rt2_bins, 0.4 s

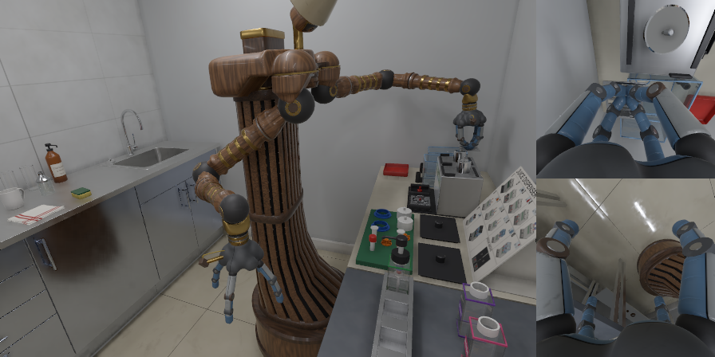R 2 -616 57, 0 0 -100, 0 100 0, 195, tips 0 -110 179, 109 0 179, 0 109 179, -109 0 179. L 757 424 240, 12 0 -99, -73 -68 -9, 3, tips 0 11 177, 11 1 177, -2 -12 177, -12 -1 177. Base. Camera 383 -1243 695, -37 86 -36, 93 36 -9

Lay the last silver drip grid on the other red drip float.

0 128 128 128 128 128 128 0 128 128 128 128 128 128 128 128 128 128 128 128 86 117 130 128 128 127 255 128 128 128 128 127 129 128 128 128 128 128 128 128 128 128
